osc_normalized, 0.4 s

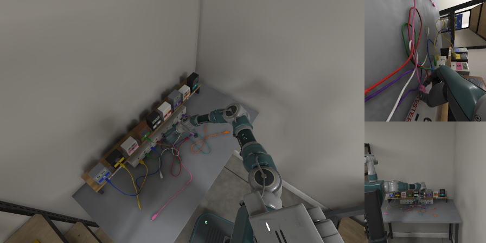R 577 -404 38, 62 -14 -77, 17 98 -4, 5, tips 16 34 124, 15 62 125, 7 45 63, -10 43 56, -22 42 51. Base. Camera 255 88 1119, 21 -51 -83, -92 -39 0

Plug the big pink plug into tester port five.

[0.020, -0.027, 0.000, 0.000, 0.001, 0.015, 1.00, 0.000, 0.000, 0.000, 0.000, 0.000, 0.000, 0.000, 0.000, 0.000, 0.000, 0.000, 0.000, 0.000, 0.000, 0.000, 0.000, 0.000, 0.000]
